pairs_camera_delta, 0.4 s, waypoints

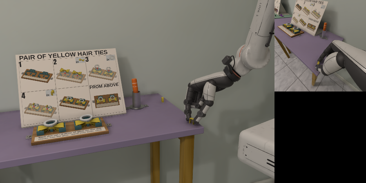R 202 93 940, -32 95 1, -62 -21 76, 2, tips 21 48 176, 23 81 178, 9 61 100, -14 57 89, -30 56 80. Base. Camera 393, -3 -96 -29

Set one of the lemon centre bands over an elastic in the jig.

position x=-35 y=-41 z=-21 rotation rx=-3.4 ry=+0.3 rz=-3.3 grip=-2 thumb thumb_x=+2 thumb_y=+16 thumb_z=-5 index index_x=+2 index_y=-16 index_z=-5 middle middle_x=+0 middle_y=+0 middle_z=-7 ring ring_x=+0 ring_y=+1 ring_z=-7 little little_x=+0 little_y=+1 little_z=-5 | base forward=+0 left=+0 turn_left=+0.0
